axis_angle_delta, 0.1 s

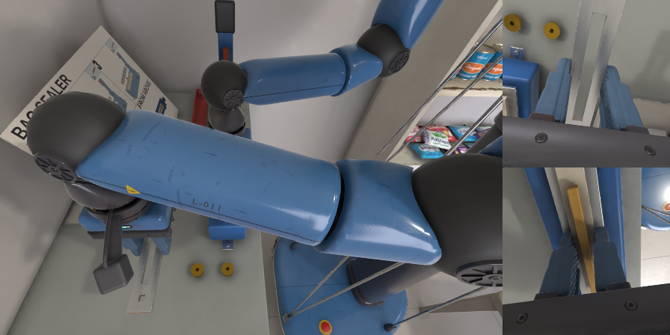R 431 -87 87, 0 0 -100, -100 1 0, 19. L 547 95 146, 0 0 -100, 100 -1 0, 31. Base. Camera 423 260 518, -8 -65 -76, -100 7 5

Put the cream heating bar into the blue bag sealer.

right position: 0.0 0.1 -0.4; rotation: 0.26 -0.95 0.16 0.1; gripper: 0.0
left position: 0.0 0.0 0.0; rotation: 0.65 -0.23 0.73 0.1; gripper: 0.0
base: 0.0 0.0 0.0
